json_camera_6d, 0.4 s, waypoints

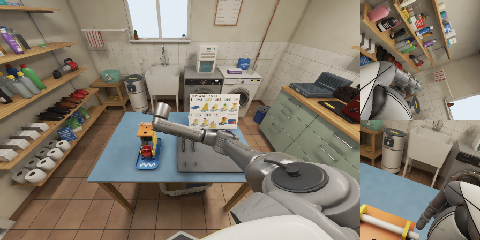R -162 25 811, -32 70 63, 6 -65 76, 15, tips 15 27 134, 17 72 136, 7 45 76, -11 44 70. L -513 -30 201, 34 -73 60, 89 5 -45, 104, tips 9 10 133, 25 -112 135, 6 -113 135, -11 -113 131. Base. Head -26 41. Camera 1578, 0 -76 -65
{"right": {"position": [-0.162, 0.025, 0.811], "rotation": [-0.946, -0.279, -0.164, 0.061, -0.652, 0.756], "gripper": 0.015, "thumb": [0.015, 0.027, 0.134], "index": [0.017, 0.072, 0.136], "middle": [0.007, 0.045, 0.076], "ring": [-0.011, 0.044, 0.070]}, "left": {"position": [-0.513, -0.030, 0.201], "rotation": [-0.300, -0.684, -0.664, 0.892, 0.047, -0.451], "gripper": 0.104, "thumb": [0.009, 0.010, 0.133], "index": [0.025, -0.112, 0.135], "middle": [0.006, -0.113, 0.135], "ring": [-0.011, -0.113, 0.131]}, "base": [0.000, 0.000, 0.000], "head": [-0.448, 0.710]}

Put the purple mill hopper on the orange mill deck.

{"right": {"position": [-0.159, 0.022, 0.810], "rotation": [-0.946, -0.279, -0.164, 0.062, -0.652, 0.755], "gripper": 0.017, "thumb": [0.015, 0.026, 0.135], "index": [0.017, 0.075, 0.136], "middle": [0.007, 0.046, 0.079], "ring": [-0.011, 0.044, 0.071]}, "left": {"position": [-0.513, -0.031, 0.201], "rotation": [-0.299, -0.685, -0.665, 0.892, 0.048, -0.450], "gripper": 0.104, "thumb": [0.009, 0.010, 0.133], "index": [0.025, -0.112, 0.135], "middle": [0.006, -0.113, 0.135], "ring": [-0.011, -0.113, 0.131]}, "base": [0.000, 0.000, 0.000], "head": [-0.445, 0.711]}
